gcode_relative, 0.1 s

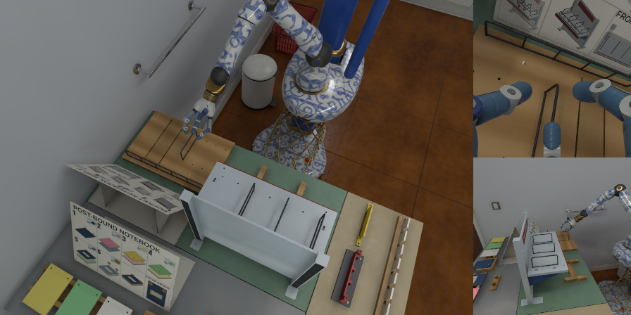R 572 -334 153, 75 -13 -65, -18 -98 -1, 44, tips 0 -30 147, 26 15 147, -26 15 147. Base. Camera 1152 129 1264, -44 -20 -88, -43 90 1

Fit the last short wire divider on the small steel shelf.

G91 G1 X-6.3 Y-9.1 Z-11.3 A0.0 B0.0 C0.0 S44.1
